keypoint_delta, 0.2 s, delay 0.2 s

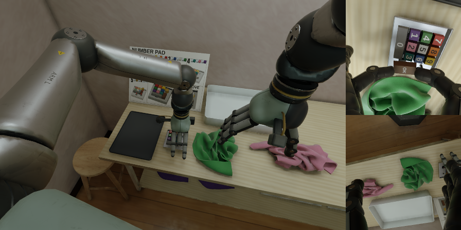R 192 323 212, 0 100 0, -94 0 35, 126, tips 0 -75 145, 23 74 147, 0 74 147, -23 74 147. L 29 594 406, -1 100 -5, 8 5 100, 28, tips 0 25 129, 23 -82 143, 0 -20 130, -23 -92 138. Base. Camera 1453, 0 74 68, 100 0 0

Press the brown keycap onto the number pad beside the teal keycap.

R499500500501500500501501500 L510512495501499484495501514t500497499i500500500m500505498r500501501 B500500500
